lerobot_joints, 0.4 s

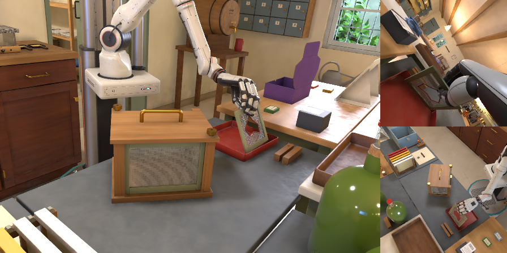R joints -46 33 120 61 -60 -26, 617 374 867, 62 -12 -78, 73 46 51, 0, tips 23 62 174, 30 80 177, 6 79 177, -18 79 174, -39 80 155. Torso joints 495. Base. Camera 1534 -450 1282, -79 48 -38, 49 87 8
{"j1.pos": -46.5, "j2.pos": 33.2, "j3.pos": 120.4, "j4.pos": 60.8, "j5.pos": -60.2, "j6.pos": -25.7, "grip.pos": 0, "thumb_x.pos": 23.1, "thumb_y.pos": 61.7, "thumb_z.pos": 173.5, "index_x.pos": 29.9, "index_y.pos": 80.5, "index_z.pos": 177.4, "middle_x.pos": 5.7, "middle_y.pos": 78.7, "middle_z.pos": 176.9, "ring_x.pos": -18.4, "ring_y.pos": 78.8, "ring_z.pos": 174.0, "little_x.pos": -39.3, "little_y.pos": 80.0, "little_z.pos": 155.4, "t1.pos": 495.5, "forward.pos": 0.0, "left.pos": 0.0, "turn_left.pos": 0.0}

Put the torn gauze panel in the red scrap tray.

{"j1.pos": -46.4, "j2.pos": 35.2, "j3.pos": 119.8, "j4.pos": 60.1, "j5.pos": -60.9, "j6.pos": -24.0, "grip.pos": 0, "thumb_x.pos": 23.2, "thumb_y.pos": 60.6, "thumb_z.pos": 173.6, "index_x.pos": 29.8, "index_y.pos": 81.6, "index_z.pos": 177.5, "middle_x.pos": 5.7, "middle_y.pos": 80.0, "middle_z.pos": 177.0, "ring_x.pos": -18.5, "ring_y.pos": 79.9, "ring_z.pos": 174.2, "little_x.pos": -39.3, "little_y.pos": 80.4, "little_z.pos": 155.4, "t1.pos": 495.6, "forward.pos": 0.1, "left.pos": 0.1, "turn_left.pos": 0.0}
